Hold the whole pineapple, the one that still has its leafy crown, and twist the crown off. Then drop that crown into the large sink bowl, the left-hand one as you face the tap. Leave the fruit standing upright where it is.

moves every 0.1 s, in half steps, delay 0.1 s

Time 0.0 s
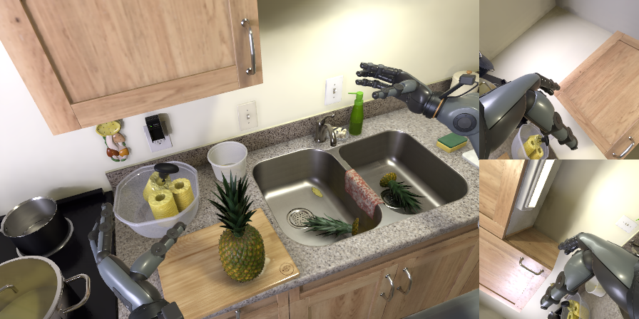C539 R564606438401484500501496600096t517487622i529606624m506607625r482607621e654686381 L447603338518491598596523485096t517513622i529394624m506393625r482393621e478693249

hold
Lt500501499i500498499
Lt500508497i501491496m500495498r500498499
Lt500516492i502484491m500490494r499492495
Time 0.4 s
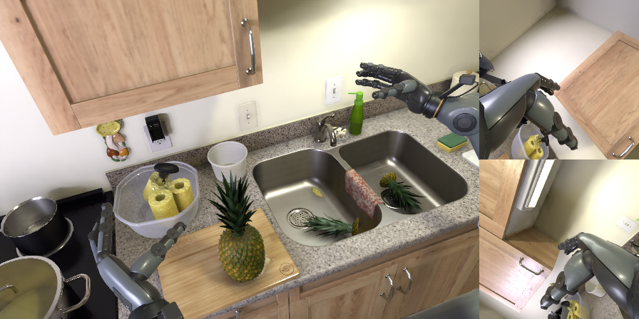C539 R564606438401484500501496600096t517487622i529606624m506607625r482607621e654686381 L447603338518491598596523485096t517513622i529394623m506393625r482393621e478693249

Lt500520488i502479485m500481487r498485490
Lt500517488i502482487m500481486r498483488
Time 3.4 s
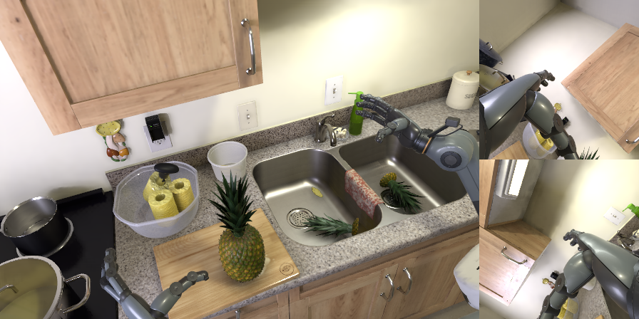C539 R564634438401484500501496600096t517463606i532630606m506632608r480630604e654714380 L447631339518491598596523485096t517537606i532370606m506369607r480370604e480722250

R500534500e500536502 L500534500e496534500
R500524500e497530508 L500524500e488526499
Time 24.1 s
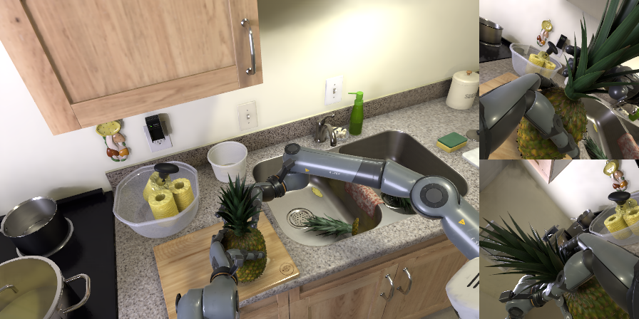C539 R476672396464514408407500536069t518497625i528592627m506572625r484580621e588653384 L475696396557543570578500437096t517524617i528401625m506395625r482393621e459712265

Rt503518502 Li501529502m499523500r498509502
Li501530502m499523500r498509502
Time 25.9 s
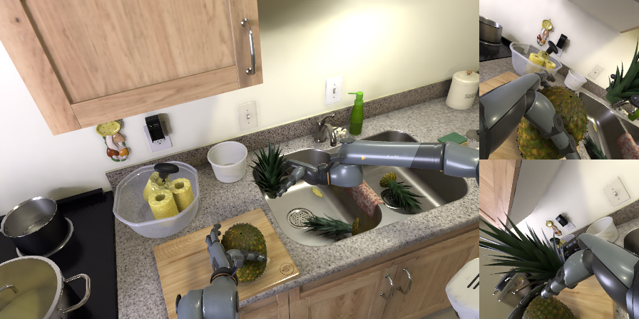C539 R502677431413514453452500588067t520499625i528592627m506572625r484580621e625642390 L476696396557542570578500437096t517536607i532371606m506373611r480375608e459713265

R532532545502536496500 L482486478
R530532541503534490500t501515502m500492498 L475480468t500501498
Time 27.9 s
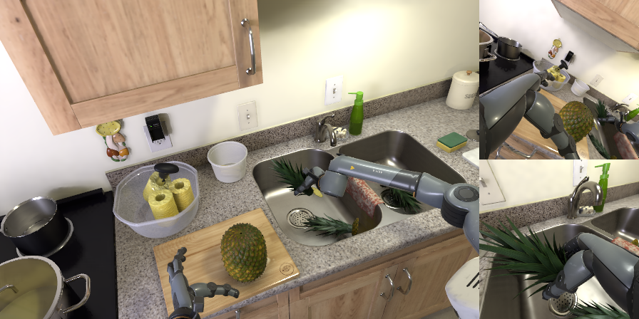C539 R532736487445579528545500589066t518498625i527590628m506571625r484580621e617680399 L461676361557542570578500437096t517537606i532370606m506369608r480370604e471717249

R513570537495500489500
R511560531498500496500t502516502i501501499m500494498
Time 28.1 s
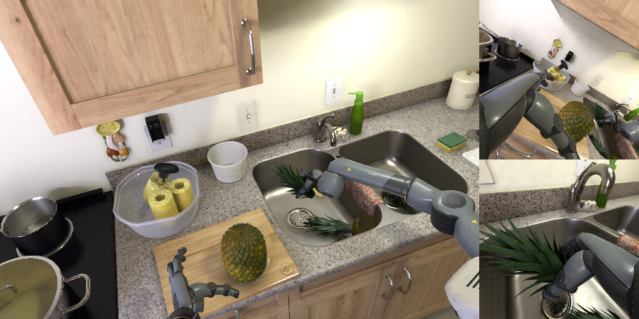C539 R533745491449582526545500589066t518498625i527590628m506571625r484580621e611685398 L461676361557542570578500437096t517537606i532370606m506369608r480370604e471717249

R508550523
R506538519
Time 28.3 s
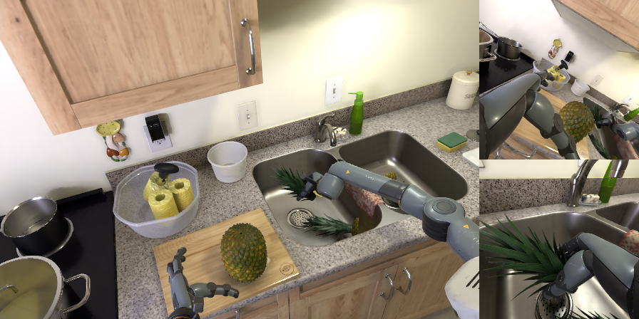C539 R534751493449582525545500589066t518499625i527591628m506572625r484580621e607689396 L461676361557542570578500437096t517537606i532370606m506369608r480370604e471717249

R503526512t501508501i501500500m500497499
R501514506t500499500m500499500
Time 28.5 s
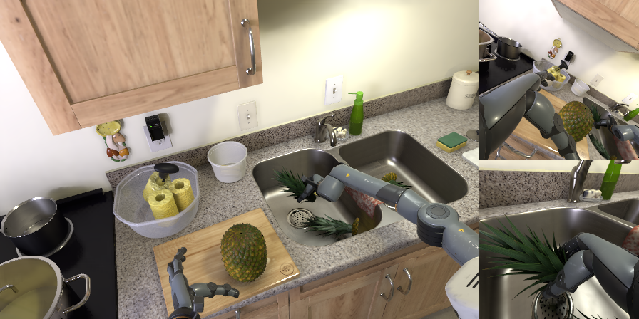C539 R535754495449582526545500589066t518499625i528591628m506572625r484580621e604692395 L461676361557542570578500437096t517537606i532370606m506369608r480370604e471717249

R500504500i500501500m500501500r500501500
Rt500499500i500502500m500502500r500502500
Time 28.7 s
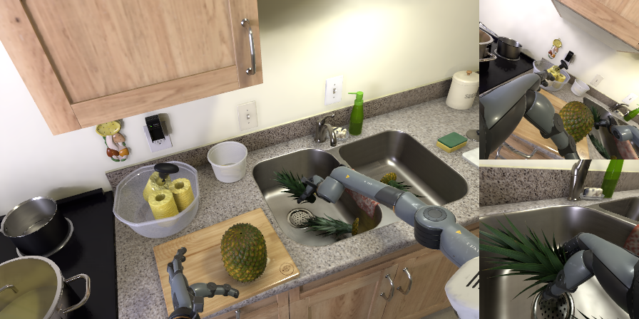C539 R535755495449582526545500589069t518496625i527590628m506572625r484580621e604692395 L461676361557542570578500437096t517537606i532370606m506369608r480370604e471717249

Rt500499500i500504499m500503500r500503500
Rt500498499i500504499m500503499r500504500
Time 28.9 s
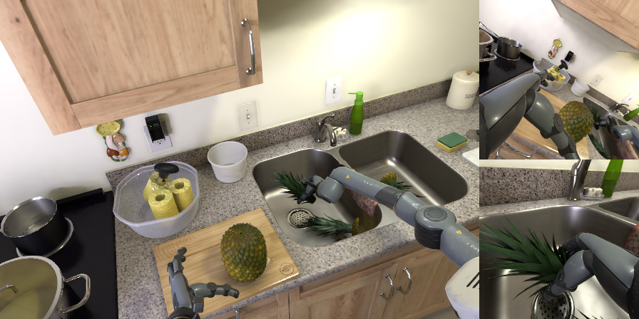C539 R535755495449582526545500589070t518496624i528591627m506574625r484582621e604692395 L461676361557542570577500437096t517537606i532370606m506369608r480370604e471717249

Rt500490496i502515495m500512499r499513500 L500498500
Rt500482491i503527488m500520499r498521500
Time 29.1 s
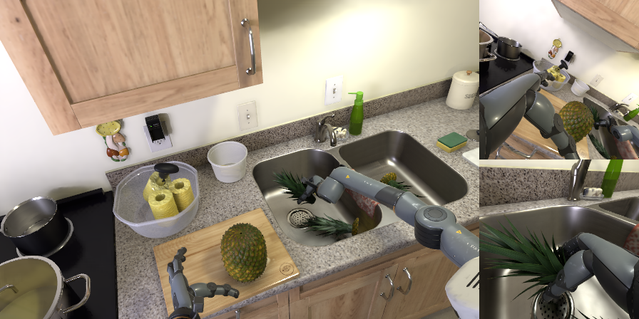C539 R535755495449582526545500589073t517494624i528591627m506575625r484584621e604692395 L461676361557542570577500437096t517537606i532370606m506369608r480370604e471717249

Rt500473487i504535481m500526501r498524497
Rt500474486i502522486m500530496r498518496
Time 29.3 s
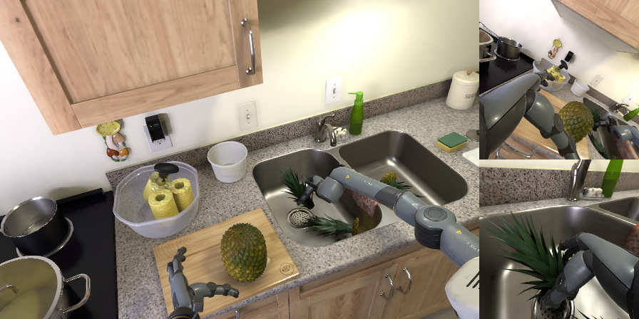C539 R535754495449582526545500589096t517479617i530614619m506593625r482602621e604692395 L461675361557542570577500437096t517537606i532370606m506369608r480370604e470717249

R500498500t500489494i501510493r499514495
Rt500502501i500499501m500514494
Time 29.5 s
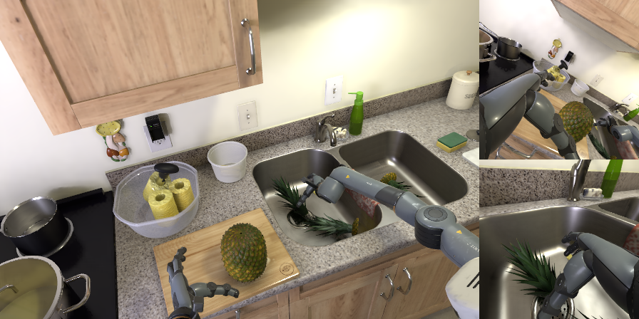C539 R535754495449582526545500589096t517468612i531624611m506610623r482611618e604692395 L461675361557542570577500437096t517537606i532370606m506369608r480370604e470717249

Rt499506503i500496503m500506497
Rt500508504i499495503
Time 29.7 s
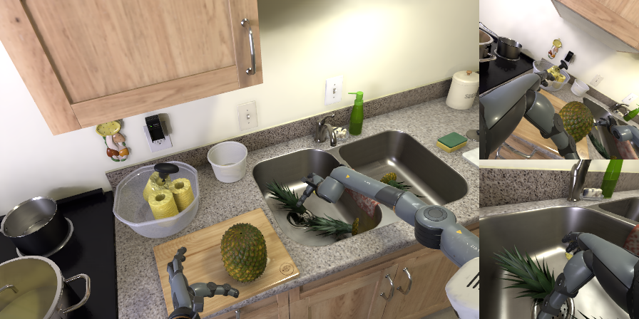C539 R535754495449582526545500589096t517471614i531623613m506615620r481615616e604692395 L461675361557542570577500437096t517537606i532370606m506369608r480370604e470717249

Rt500507503i499495504
R502498498t500503501i499495504
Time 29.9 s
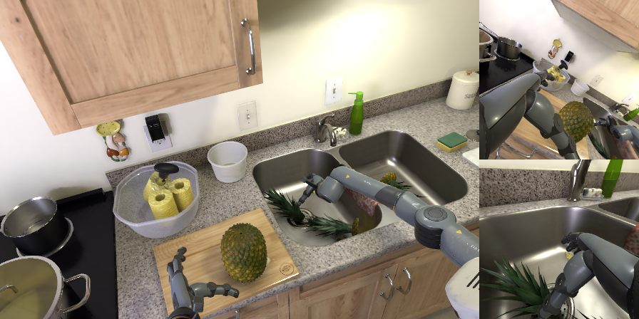C539 R535754495449582526545500589096t517477617i531620615m506616620r481615616e604692395 L461675361557542570577500437096t517537606i532370606m506369608r480370604e470717249

R505482494i499495503
R507464491i500496502
